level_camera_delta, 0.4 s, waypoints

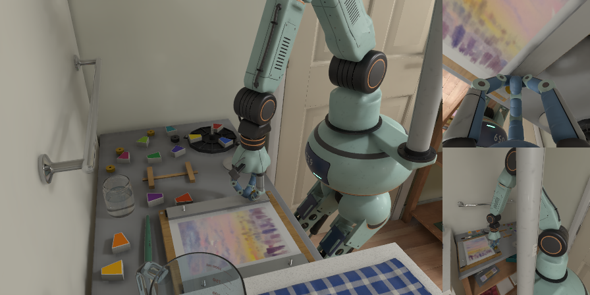R 73 562 700, -1 100 -1, -50 0 87, 6, tips 0 -12 144, 5 1 142, 14 -8 126. Base. Camera 1425, 0 51 86, 100 0 0

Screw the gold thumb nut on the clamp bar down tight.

R507501510501498498522t500529482i468484471m502500501 B500500501
